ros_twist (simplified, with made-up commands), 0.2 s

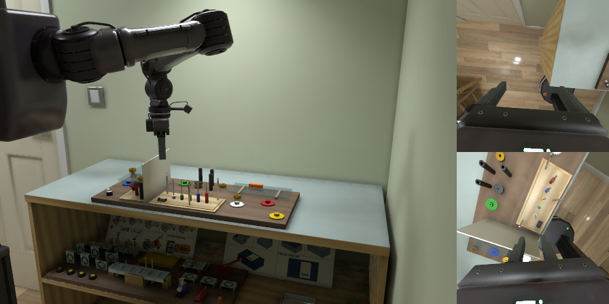R 417 -220 176, 0 0 -100, -87 -50 0, 32. L 481 421 290, 0 0 -100, 0 -100 0, 110. Base. Camera -648 -798 497, 92 31 -25, 32 -95 0

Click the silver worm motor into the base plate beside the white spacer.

right_twist: {linear: {x: -0.012, y: 0.166, z: 0.033}, angular: {x: -0.01, y: -0.01, z: 1.39}}
right_gripper: {position: 0.032}
left_twist: {linear: {x: 0.001, y: 0.002, z: -0.001}, angular: {x: 0.00, y: 0.00, z: 0.00}}
left_gripper: {position: 0.110}
cmd_vel: {linear: {x: 0.000, y: 0.000}, angular: {z: 0.00}}
